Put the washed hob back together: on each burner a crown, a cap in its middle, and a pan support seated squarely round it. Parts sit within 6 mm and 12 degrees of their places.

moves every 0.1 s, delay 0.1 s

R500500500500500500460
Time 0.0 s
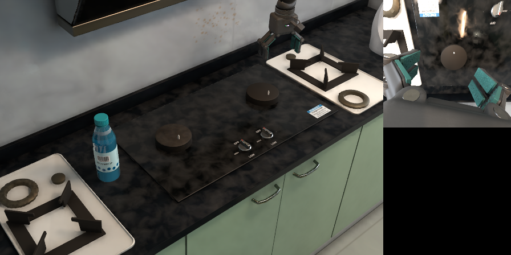C538 R576713621500600500406500465112e653606543

R504501500500499500460
R510503500500497500460
R522507501500494500465
R535512502500490500500
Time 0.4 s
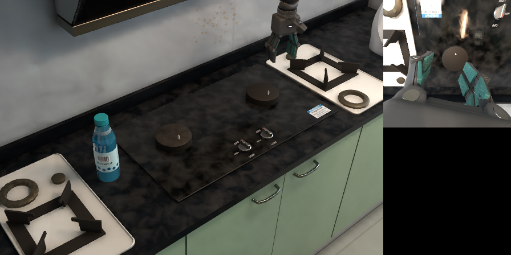C538 R581715621500600500408500461058e656604544

R544516502500487500500
R548517502500486500500
R549517502500486500500
R549517502500486500500
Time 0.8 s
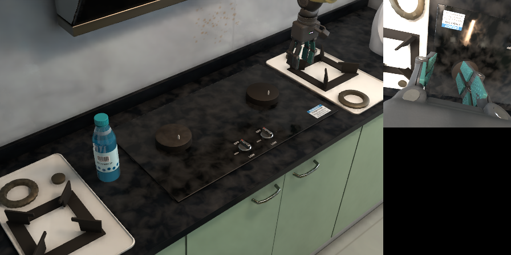C538 R601722622500600500418500443057e671600548

R549517502500486499500
R549517502500486499500
R549518502500487499500
R549518503500487500500
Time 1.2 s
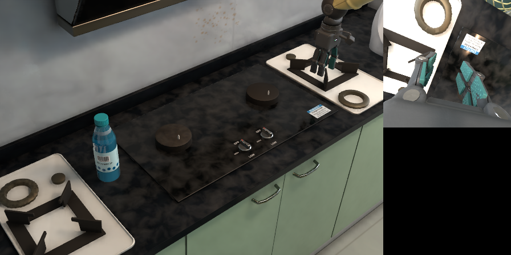C538 R622730624500600500432500427057e686598553

R549518503500487500500
R549518502500488499500e538503512
R546519502500491499500e535504511
R543520502500495500500e528505508
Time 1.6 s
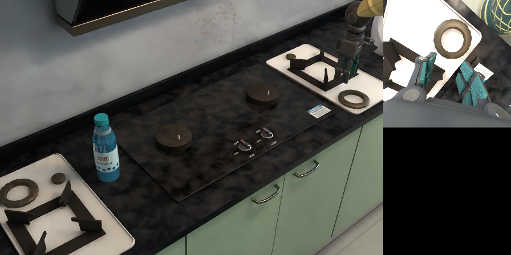C538 R644738625500600500446500416057e702599559

R534517501500498500500
R523511500
R511505501
R504502500
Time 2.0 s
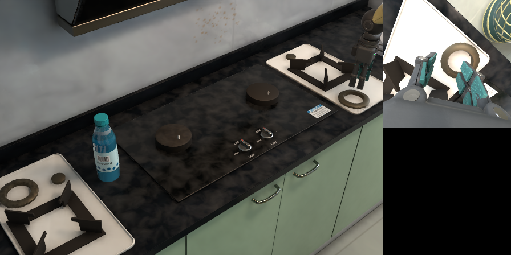C538 R654744626499600500447500415057e709601561

hold
hold
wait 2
R499504500
R499510500
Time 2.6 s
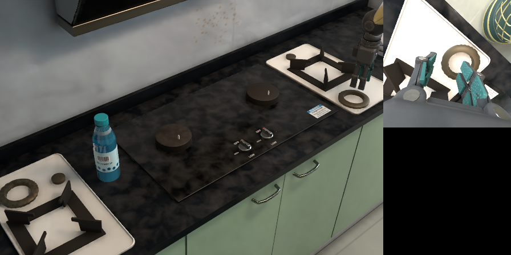C538 R655744626500600500447500415057e708601561

R500519500
R500523500
R500520500
R499513500
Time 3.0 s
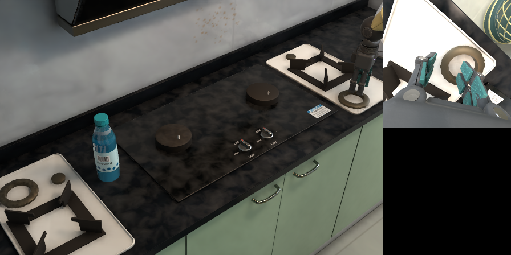C538 R655753626500600500447500415057e706605565

R499505500
R500501500
hold
hold
R500500499500499500460
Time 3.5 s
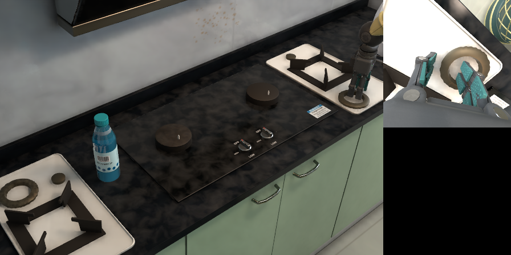C538 R655755627500600500447500415057e705606565

hold
hold
hold
hold
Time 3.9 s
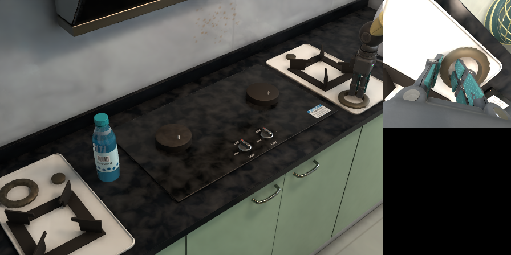C538 R655755626500600500448500414030e705606565

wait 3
R499492500
R496483501
R489470502
R480460503
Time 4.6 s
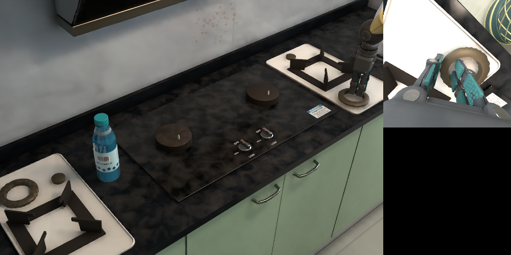C538 R654750627500600500448500415030e705603563

R469463505
R459472507
R451486508
R447494509e468514507
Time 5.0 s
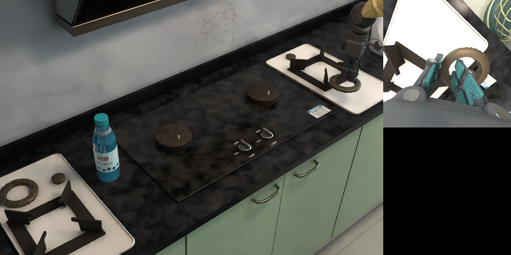C538 R639737629500600500448500414030e697602560

R445498509e467517509
R445499509
R445499509
R445499509
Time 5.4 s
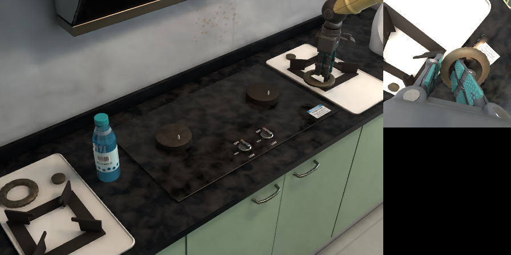C538 R615736632501600500448500415030e681610563

R445499509
R445500509
R446500509
R446501509
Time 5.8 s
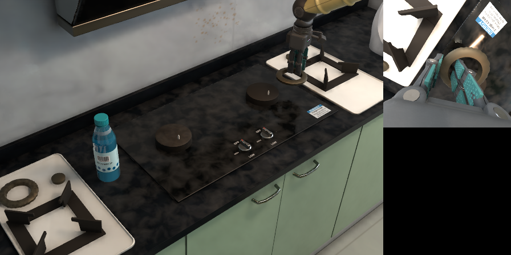C538 R591736636501600500448500415030e664621564

R449505509
R454510508
R466511506
R480508503
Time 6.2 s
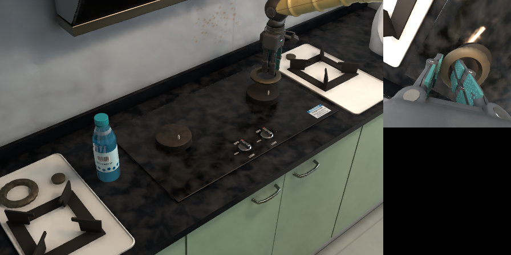C538 R569739639501600499448500414030e650636565

R492503502
hold
hold
hold
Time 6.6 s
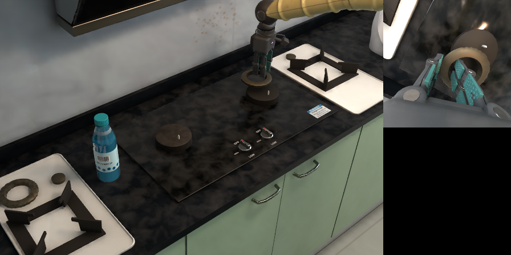C538 R566741640500600500448500415030e648638565

hold
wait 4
R504498494
R507499488
R510501481
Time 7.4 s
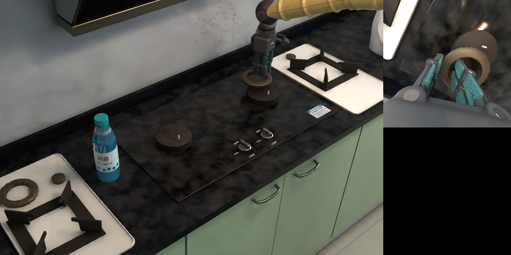C538 R567741639500600500448500415030e650635564

R512504477499500500500
R510509482
R505512491e504500502
R501512497e502505504
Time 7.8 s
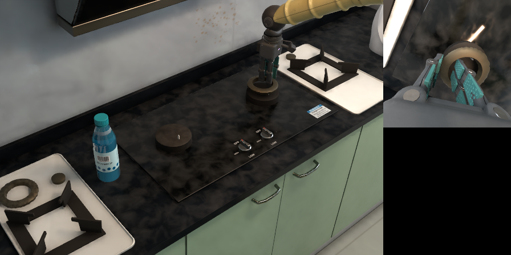C538 R571744631500600500448500415030e652630563

R500509499e500505503
Re500502501
R500499499
hold
